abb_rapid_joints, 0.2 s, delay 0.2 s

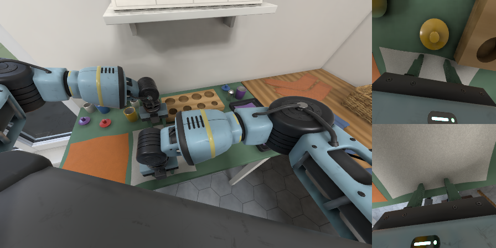R joints 110 -10 -104 99 82 -78 85, 305 126 13, 0 0 -100, 43 -90 0, 50. L joints 118 41 -112 99 -91 70 -97, 510 223 13, 0 0 -100, 43 -90 0, 50. Torso joints 414. Base. Head 12 52. Camera 182 15 494, 60 13 -79, 21 -98 0
T_ROB_R: MoveAbsJ [110.0,-10.0,-103.7,98.8,82.4,-78.4,84.9], vmax, fine, tool0;
T_ROB_R: g_MoveTo 49.9;
T_ROB_L: MoveAbsJ [118.5,41.2,-111.9,98.9,-91.3,69.8,-97.1], vmax, fine, tool0;
T_ROB_L: g_MoveTo 50.4;
Set_torso [414.3];
Set_base [0.0,0.0,0.0];
Set_head [12.0,52.1];

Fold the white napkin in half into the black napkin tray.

T_ROB_R: MoveAbsJ [109.8,-10.0,-103.9,98.7,82.1,-78.3,84.9], vmax, fine, tool0;
T_ROB_R: g_MoveTo 42.9;
T_ROB_L: MoveAbsJ [118.3,41.2,-112.0,98.8,-91.5,69.6,-97.0], vmax, fine, tool0;
T_ROB_L: g_MoveTo 43.4;
Set_head [11.9,52.1];
